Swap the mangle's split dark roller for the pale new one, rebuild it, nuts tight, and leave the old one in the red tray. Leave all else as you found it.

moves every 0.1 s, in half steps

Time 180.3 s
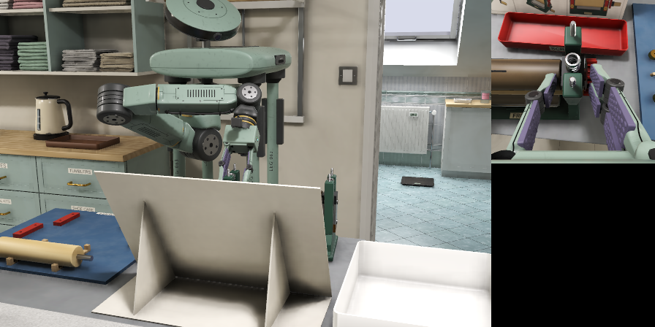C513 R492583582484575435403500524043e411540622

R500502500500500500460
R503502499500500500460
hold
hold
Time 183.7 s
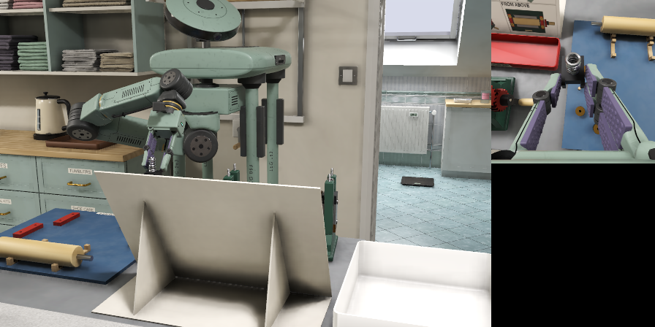C513 R441574586485575435403500524031e376559667

R409534497
R409534497
R407538496
R411542496
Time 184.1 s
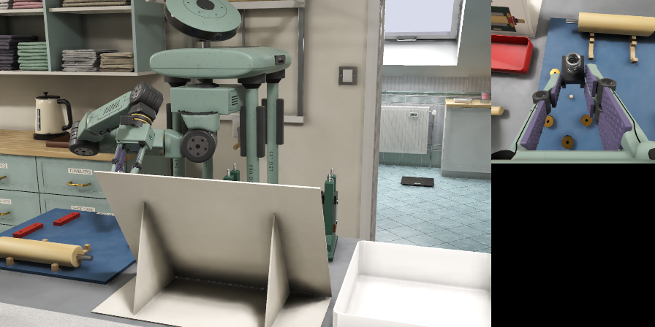C513 R423581585485575435403500524031e372575683

R419554499
R436568499
R457582498
R478588498
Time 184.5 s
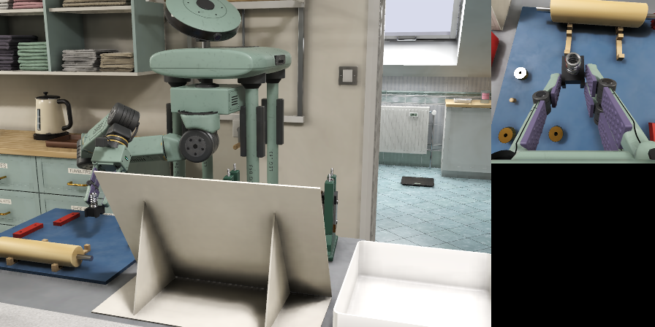C513 R407595584484574435403500524031e373590694

R493578500
R501558503
R502536501
R502518501
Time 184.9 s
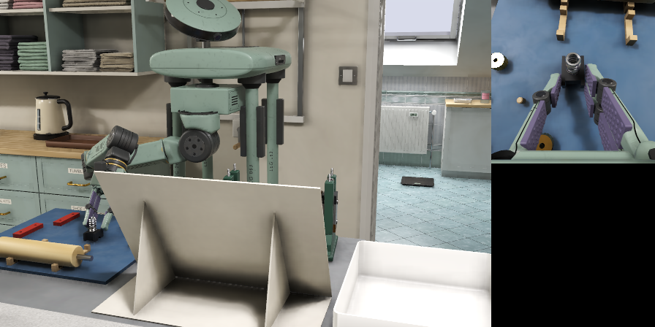C513 R405611584484574435403500524031e375599698

R502506501
hold
hold
R500502500500500500513
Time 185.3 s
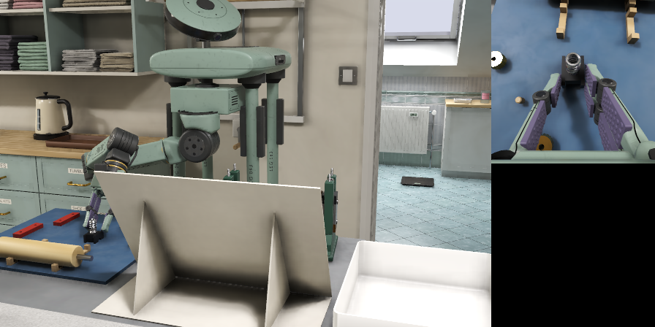C513 R405612584484574435403500524031e376599698

hold
hold
hold
hold
